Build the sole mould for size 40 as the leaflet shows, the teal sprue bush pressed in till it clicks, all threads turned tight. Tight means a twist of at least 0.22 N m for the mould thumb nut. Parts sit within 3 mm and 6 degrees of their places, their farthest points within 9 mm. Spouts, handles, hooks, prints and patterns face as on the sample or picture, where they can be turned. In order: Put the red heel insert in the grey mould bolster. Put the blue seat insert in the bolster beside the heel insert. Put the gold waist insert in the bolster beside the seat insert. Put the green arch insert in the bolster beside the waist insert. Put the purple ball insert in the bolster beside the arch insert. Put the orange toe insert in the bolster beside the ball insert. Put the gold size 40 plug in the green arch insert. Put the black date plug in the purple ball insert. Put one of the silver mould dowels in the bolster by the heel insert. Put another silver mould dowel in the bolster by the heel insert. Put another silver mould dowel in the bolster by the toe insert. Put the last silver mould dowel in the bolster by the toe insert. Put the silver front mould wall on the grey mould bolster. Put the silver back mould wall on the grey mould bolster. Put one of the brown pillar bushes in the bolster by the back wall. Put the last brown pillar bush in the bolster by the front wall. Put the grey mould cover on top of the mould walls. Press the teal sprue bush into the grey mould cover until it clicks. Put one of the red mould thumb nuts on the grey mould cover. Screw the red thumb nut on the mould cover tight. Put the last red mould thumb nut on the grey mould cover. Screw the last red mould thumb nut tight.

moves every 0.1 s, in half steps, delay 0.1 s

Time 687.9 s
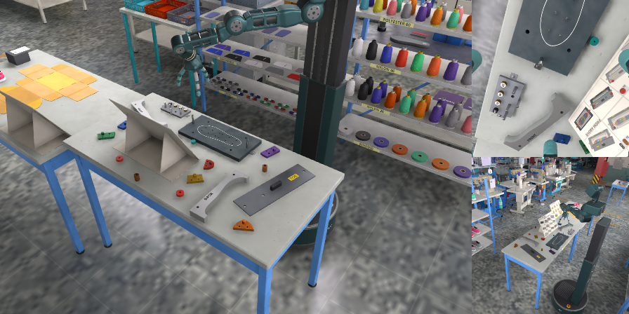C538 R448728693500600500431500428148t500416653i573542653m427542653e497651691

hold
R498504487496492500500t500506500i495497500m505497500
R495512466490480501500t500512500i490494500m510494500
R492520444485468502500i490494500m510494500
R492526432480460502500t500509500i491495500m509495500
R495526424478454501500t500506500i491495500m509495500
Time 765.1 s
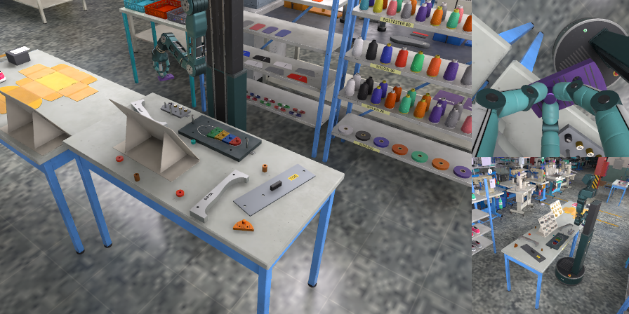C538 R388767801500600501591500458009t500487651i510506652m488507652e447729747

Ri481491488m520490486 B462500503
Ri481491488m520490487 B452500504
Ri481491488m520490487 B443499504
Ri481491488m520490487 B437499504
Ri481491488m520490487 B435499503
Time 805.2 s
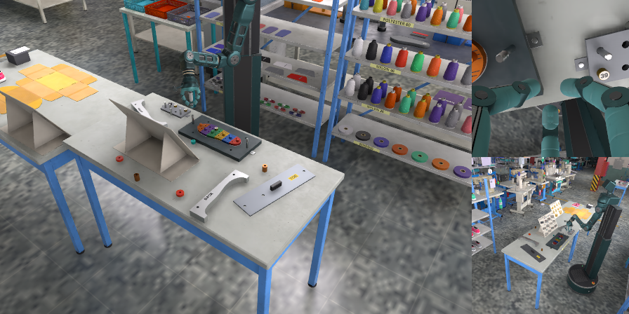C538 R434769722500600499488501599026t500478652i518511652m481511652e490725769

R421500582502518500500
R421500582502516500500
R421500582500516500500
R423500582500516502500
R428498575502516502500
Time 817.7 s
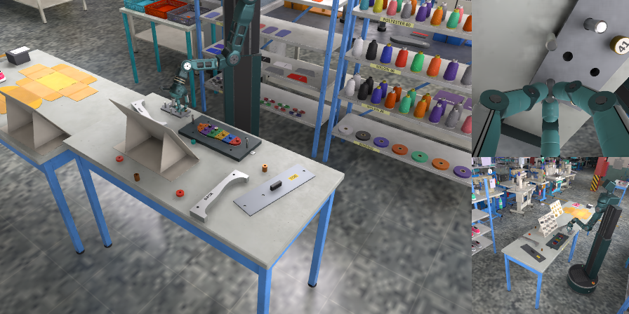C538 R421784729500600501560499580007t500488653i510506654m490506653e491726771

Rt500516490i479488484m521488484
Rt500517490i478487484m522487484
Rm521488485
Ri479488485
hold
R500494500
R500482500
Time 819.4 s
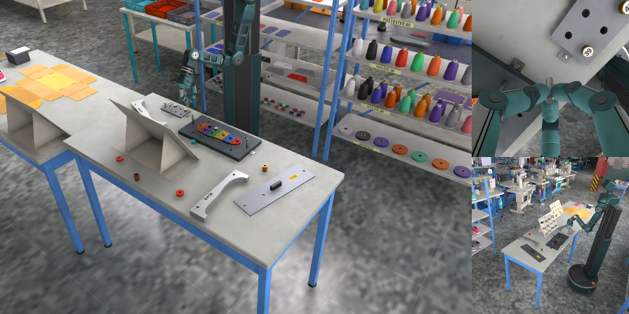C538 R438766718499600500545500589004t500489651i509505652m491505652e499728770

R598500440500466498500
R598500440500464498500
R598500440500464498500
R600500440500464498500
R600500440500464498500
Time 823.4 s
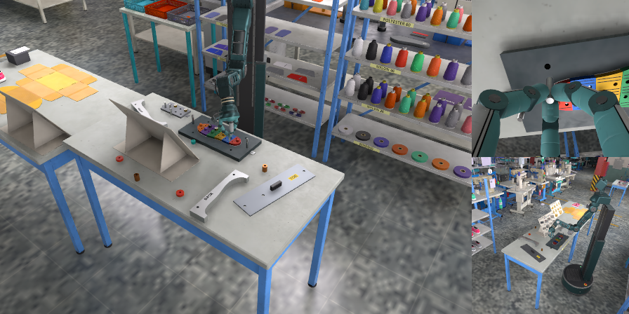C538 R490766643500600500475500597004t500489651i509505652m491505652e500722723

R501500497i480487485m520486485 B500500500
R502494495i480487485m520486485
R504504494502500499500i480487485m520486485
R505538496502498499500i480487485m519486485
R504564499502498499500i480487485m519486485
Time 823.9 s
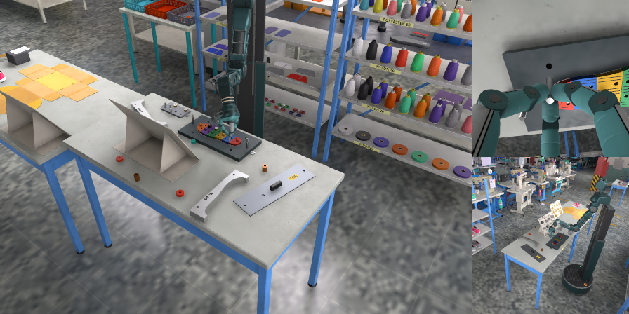C538 R491767642501600501475499597004t500489651i509505652m491505652e500721722

R502556499i480487485m519486485
R500534500i480487485m519486486
R500514500500500500500i480487485m519486486
Ri480487485m519486486
R500498500i480487485m519486486
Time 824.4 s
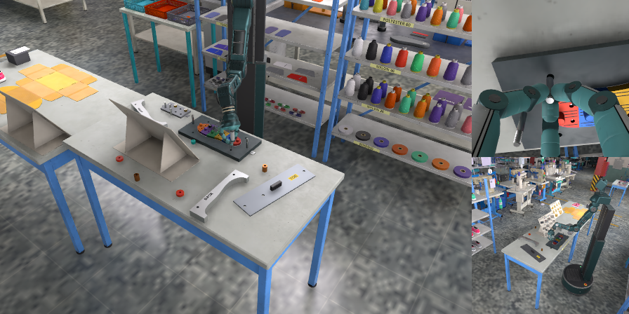C538 R491777642501600502474498597004t500489651i509505652m491505652e500722722

Ri480486485m519486486
R500502500i480486485m519486486
R501508502501500502500i480486485m519486486
R501512504i480486485m519486486
R501516504i480486485m519486486
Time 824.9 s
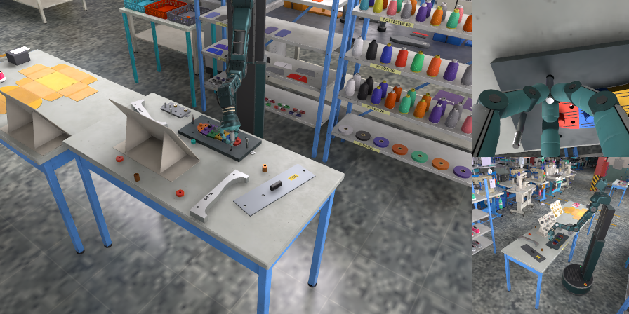C538 R491778643500600503474498597004t500489651i509505652m491505652e501722723

R501516504498500501500i480486485m519486486
R501518504i480486485m519486486
R501520502i480486485m519486486
R500524504i480486485m519486486
R500528504i480486485m519486485
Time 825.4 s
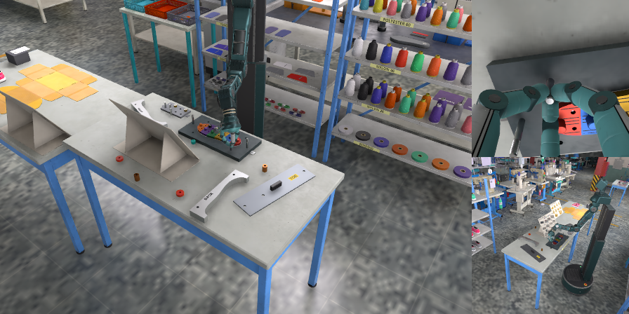C538 R492781643500600501475499597004t500490651i508505652m491505652e501722723

R500532504i480486485m519486485
R500536504i481486485m519486486
R501536504i481486485m519486486
R502532506i481487486m519486486
R502526506i481487486m519486486
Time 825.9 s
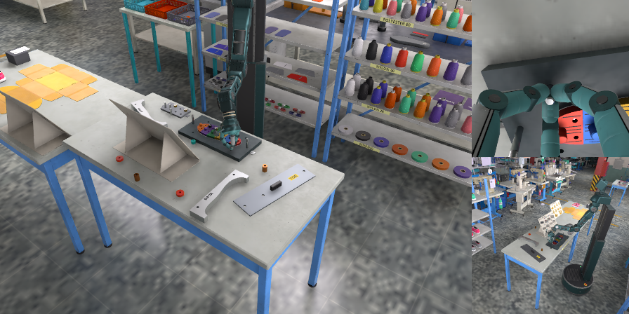C538 R491785643500600501475499597004t500490651i508505651m491505651e501722723

Ri481487486m519486486
hold
hold
R501510502t500510495i487492492m513492492
R501500502500500500500t500502499i498499499m503499499
R500498500t500499500i501500500m499500500
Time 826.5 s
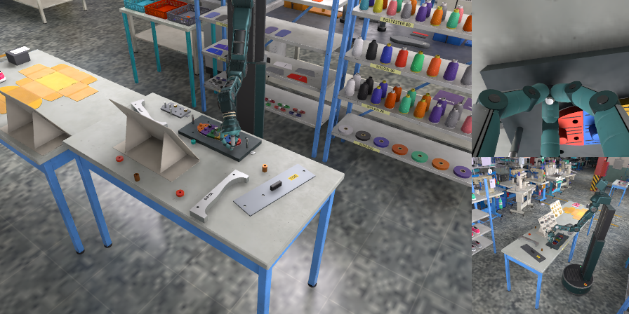C538 R491785643500600500475499597005t500489652i509505651m491505651e501722724

Rt500499500i501501500m499501500
R500498500t500498499i501501499m499501499
R500494500t500498499i502501499m499501499
R500480500t500494500i506503500m495503500
R498464501m495503501
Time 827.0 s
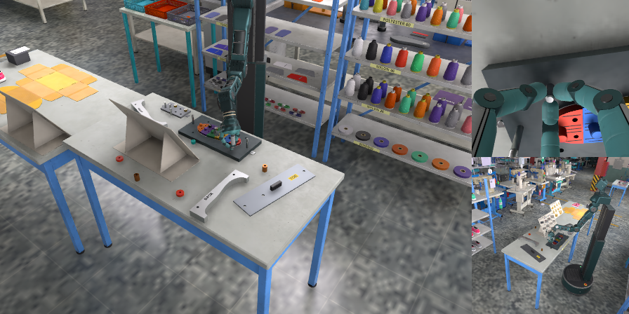C538 R491783643500600500475500597012t500485651i512507651m488507651e501722724

R495448504t500496501i505503501
R489438511t500498501
R471432531500502500500i501501501
R451434551500506500500m499501501
R433456569502510499500
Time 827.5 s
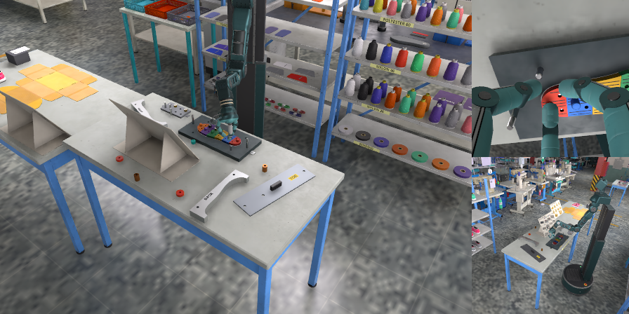C538 R486767649500600499476500597022t500480652i517510652m484509652e499724728

R424480579503512501500
R420496585502514499500
R420498585500514500500
R419500583500516500500
R421500583501516502500
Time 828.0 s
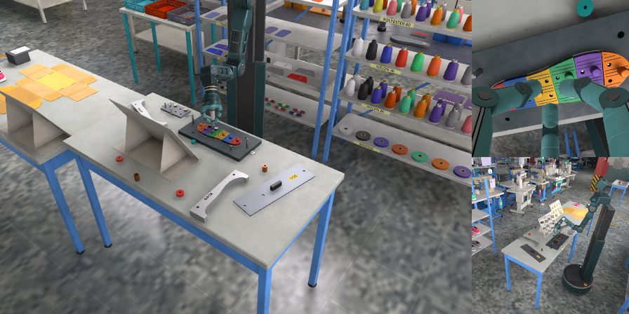C538 R465764670500600499489501599023t500480652i517510653m483510653e497727741

R419500583503518501500
R419502583503518501500
R419500583501518502500
R421500583500518500500
R421500583502520499500
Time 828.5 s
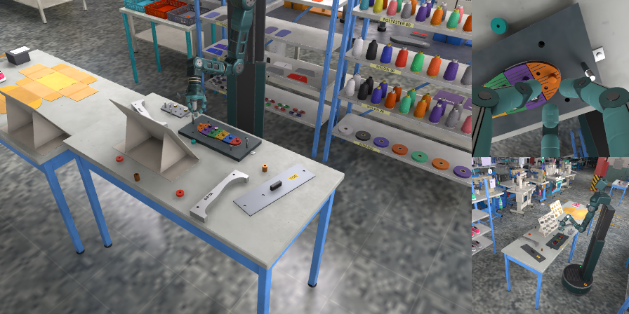C538 R444764693500600499505501600023t500480652i517510653m483510653e495728748

R419500583503522501500
R419500583503520501500
R419500583501520502500
R419500583501522502500
R421500583500522500500
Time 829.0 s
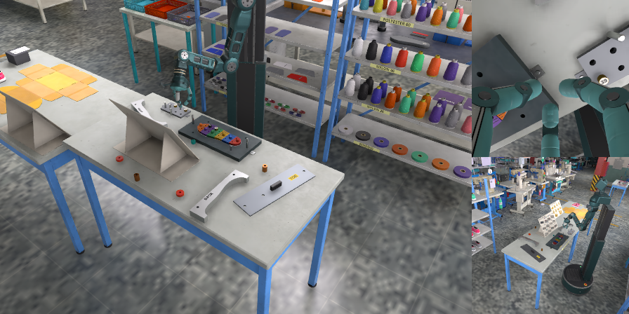C538 R422764715500600500524500597023t500480652i517510653m483510653e487727751

R427498576502520499500
R436498566503516501500
R453500549501512502500
R471500531501508502500
R486500514
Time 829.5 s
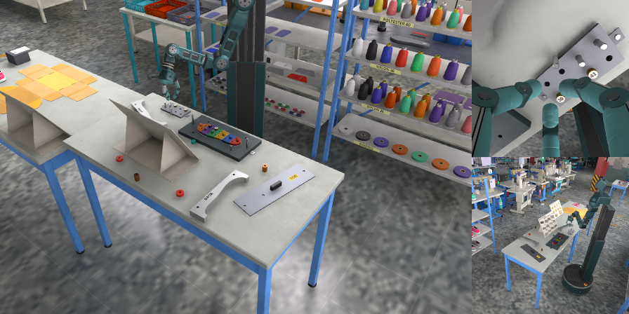C538 R407764730500600500537500593023t500480652i517510653m483510653e477724754

hold
hold
hold
hold
R500516500
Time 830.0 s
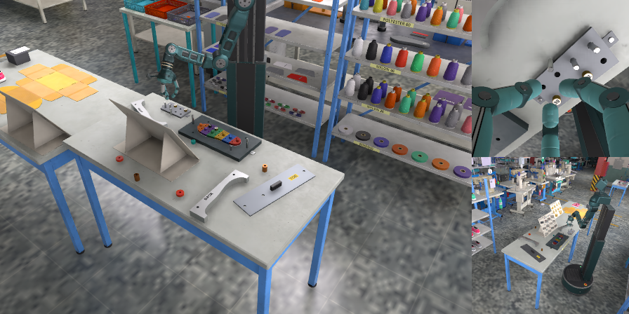C538 R407764731500600500538500593023t500480652i517510653m483510653e477724754

R502534499500502500500
R503554501
R503564501
R500560500
R500550500
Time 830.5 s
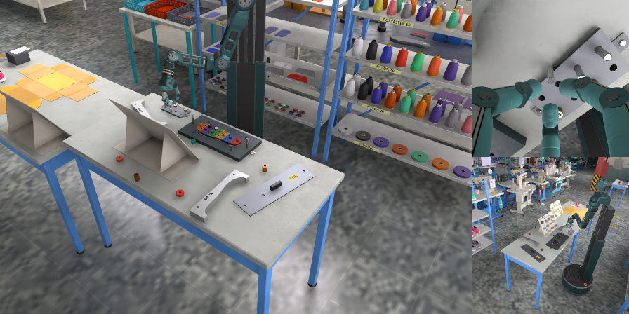C538 R407777731500600500538500592023t500480652i517510653m483510653e479725754

R500540500498500501500
R502534499
R500520500500500500500
hold
hold
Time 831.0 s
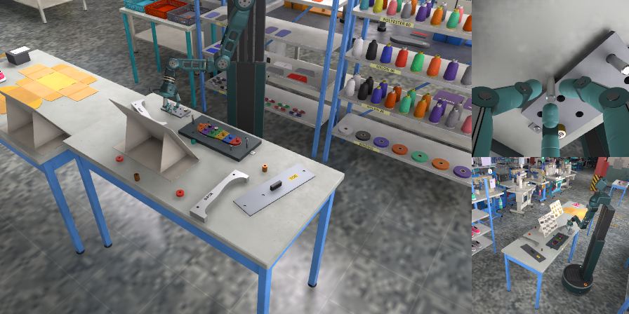C538 R407784731500600500538500592023t500480652i517510653m483510653e479725754

hold
Rt500505500i496497500m505497500
hold
Rt500505500i495497500m505497500
Rt500505500i495497500m505497500
Rt500505500i495497500m505497500
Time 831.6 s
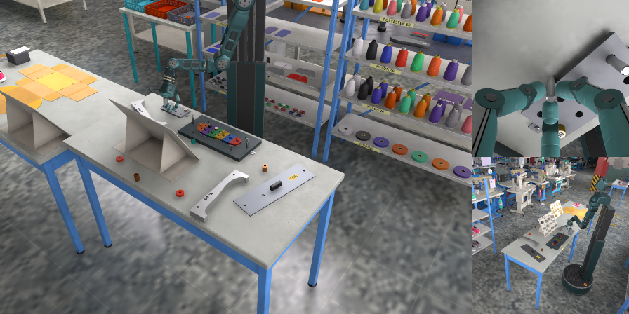C538 R407784731500600500538500592011t500486652i512507653m488507653e479725754

Rt500505500i495497500m505497500
Rt500501500i498499499m502499499
Rt500507496i490494494m510494494
Rt500514492i482489487m519489487
Rt500518489i477487483m523486483
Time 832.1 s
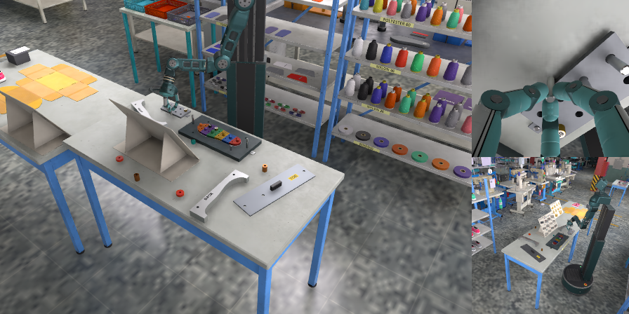C538 R407784731500600500538500592005t500489652i510506653m491505653e479725754

hold
hold
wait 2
R500494500
R500482500
R500472500
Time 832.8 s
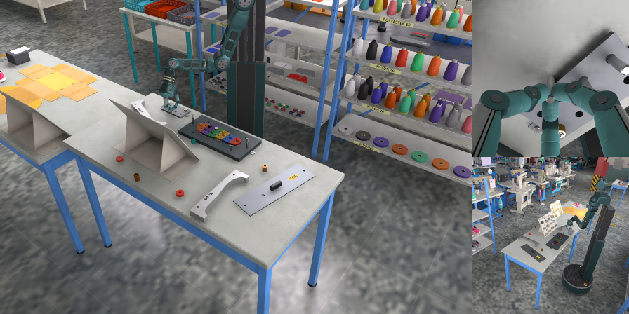C538 R407783731500600500538500592004t500490652i509505652m491505652e480725754

R500470500
R510468498500498500500
R527468492500496500500
R551474482500492500500
R578482474499486498500
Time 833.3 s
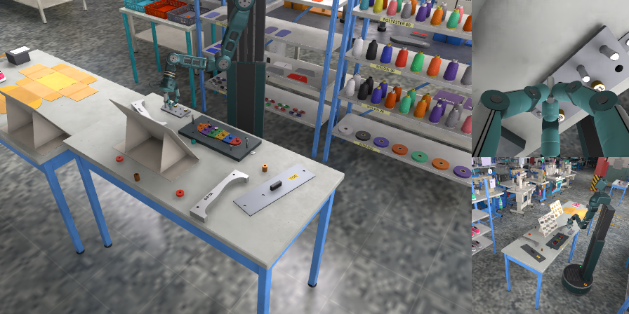C538 R411775730499600500536500593004t500490652i509505652m491505652e484726754

R599490468499482498500
R606496465500478500500
R610500463500474500500
R610500463499472498500
R608500464499470498500
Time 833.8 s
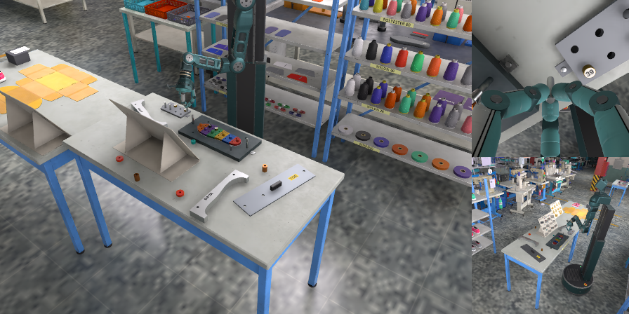C538 R437773721499600500518500598004t500490652i509505652m491505652e504729757

R608500464499466498500
R608500462500460500500
R605500456500456500500
R602500449499454498500
R597502440499450498500
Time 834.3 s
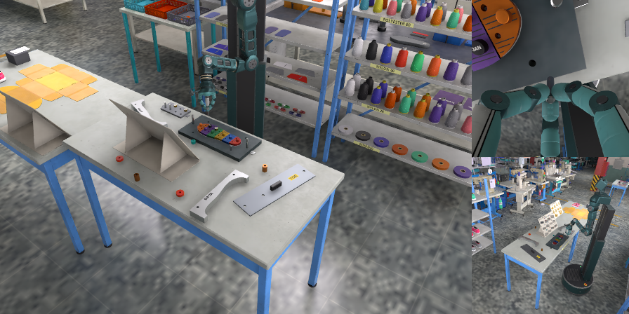C538 R465773710499600500483500598004t500490652i509505652m491505652e517729764

R591502430499450498500
R583500420499452498500
R580498415499454498500
R577500412499458496500
R576500410499462496500
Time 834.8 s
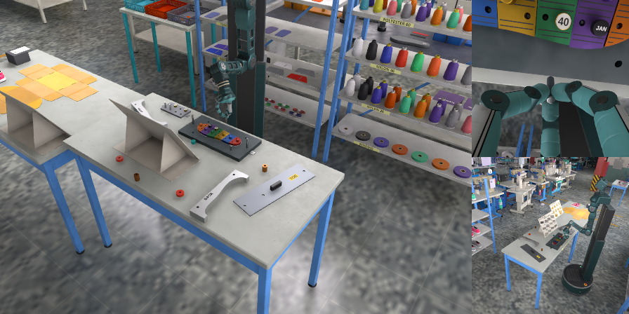C538 R489773691499600501442499582004t500490652i509505652m491505652e509730760

R576500410499466498500
R572500416497472499500
R564502423497476499500
R549508440499482498500
R531514464499490498500
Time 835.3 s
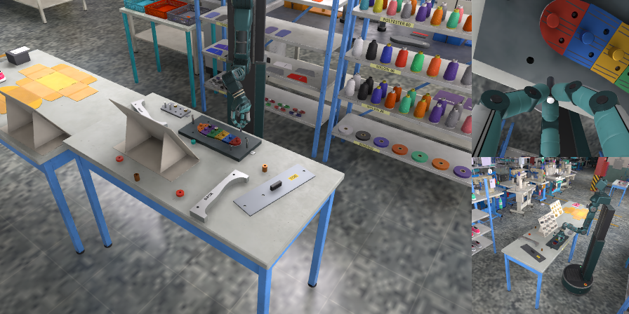C538 R507774670499600500422499563004t500490652i509505652m491505652e506728744

R513514484
R504508494
hold
hold
R499506503502500499500
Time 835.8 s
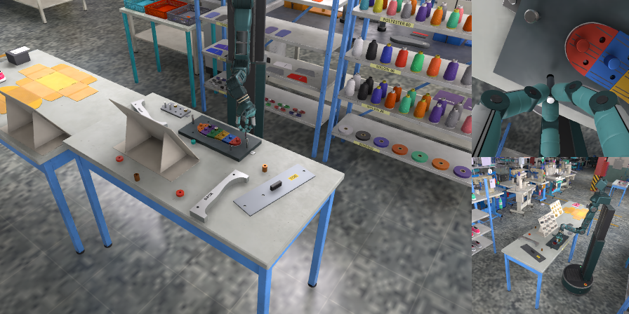C538 R510776667500600500421500561004t500490652i509505652m491505652e506728742

R501512502504500499500
R501516502
R501518502502500499500
R500520504
R499518503
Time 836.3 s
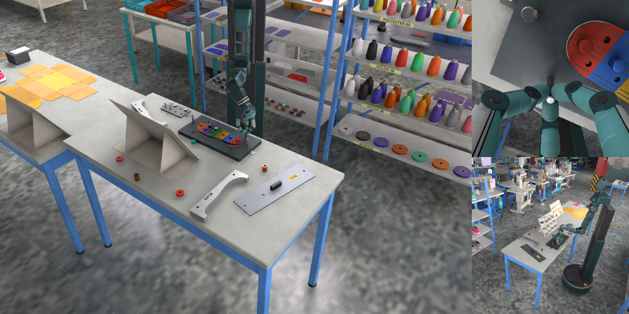C538 R510780667501600502421499561004t500490652i509505652m491505652e506728742

R499520503
R499524503i479488485
R499528503
R499532503
R501534502
